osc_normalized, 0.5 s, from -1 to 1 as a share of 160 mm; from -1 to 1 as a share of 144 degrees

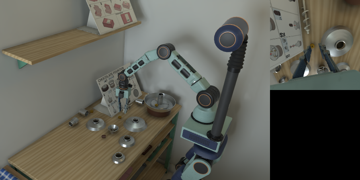R 599 17 856, 0 -1 -100, -98 -21 1, 34. Base. Camera -223 1291 1897, 43 -75 -50, -85 -53 6

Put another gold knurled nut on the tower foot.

[0.064, 0.066, -0.162, 0.003, 0.001, 0.010, 0.50, 0.000, 0.000, 0.000]
